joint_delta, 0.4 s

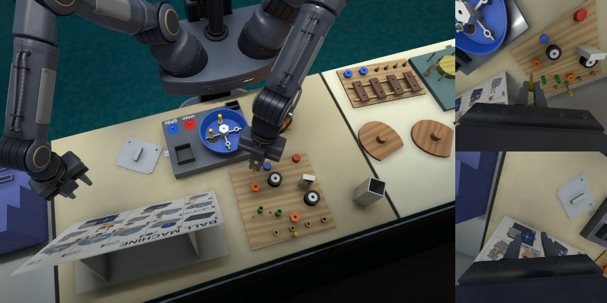R joints 28 29 -5 78 -16 63 -56, 455 -502 183, 0 0 -100, -49 87 0, 41. L joints -23 47 7 90 -31 42 12, 515 -32 162, 20 -15 -97, 60 80 0, 10. Torso joints 510. Base. Camera 781 -185 913, -40 11 -91, 27 96 0

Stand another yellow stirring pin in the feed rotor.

L432403493689481437574490 B500500500
